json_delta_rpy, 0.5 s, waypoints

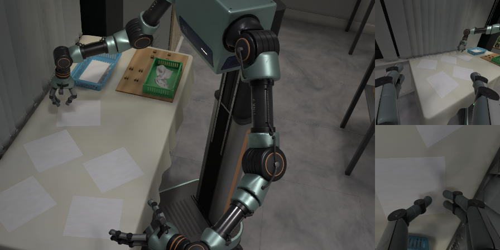R 488 -421 815, 8 -4 -100, 95 -31 9, 21, tips 0 -19 145, 12 18 147, -12 18 147. L 491 381 1027, 38 -89 -23, -92 -40 1, 126, tips 0 75 145, 12 -74 147, -12 -74 147. Base. Camera 774 1018 2064, -40 -61 -68, -88 46 11

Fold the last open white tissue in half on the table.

{"right": {"position": {"x": 2.8, "y": -0.5, "z": -6.9}, "rotation": {"roll": 2.2, "pitch": 4.5, "yaw": -0.6}, "thumb": {"thumb_x": 0.0, "thumb_y": -0.1, "thumb_z": 0.0}, "index": {"index_x": 0.0, "index_y": 0.1, "index_z": 0.0}, "middle": {"middle_x": 0.0, "middle_y": 0.1, "middle_z": 0.0}}, "left": {"position": {"x": -0.5, "y": 0.1, "z": 0.2}, "rotation": {"roll": -0.1, "pitch": -0.1, "yaw": 0.0}}, "base": {"forward": -0.2, "left": 0.1, "turn_left": 0.0}}
